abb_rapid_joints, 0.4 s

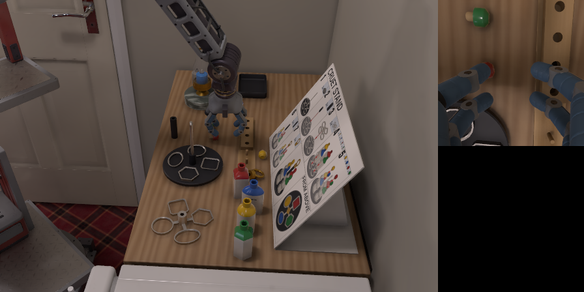R joints -55 68 79 27 31 -10, 485 575 58, -14 20 -97, 75 66 2, 42, tips 18 -29 147, 18 29 147, -18 29 147, -18 -29 147. Torso joints 595. Base. Camera 1194 -200 827, -54 56 -62, 72 69 0
MoveAbsJ [-54.6,68.1,79.4,26.8,30.8,-9.8], vmax, fine, tool0;
g_MoveTo 41.6;
Set_thumb [18.4,-28.8,146.7];
Set_index [18.4,28.9,146.9];
Set_middle [-18.4,29.0,146.6];
Set_ring [-18.4,-29.1,146.9];
Set_torso [594.5];
Set_base [0.0,0.0,0.0];

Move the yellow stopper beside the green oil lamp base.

MoveAbsJ [-54.5,65.7,85.2,32.5,14.6,17.6], vmax, fine, tool0;
g_MoveTo 41.7;
Set_thumb [18.4,-28.9,146.7];
Set_middle [-18.4,28.2,146.7];
Set_ring [-18.4,-29.2,146.9];
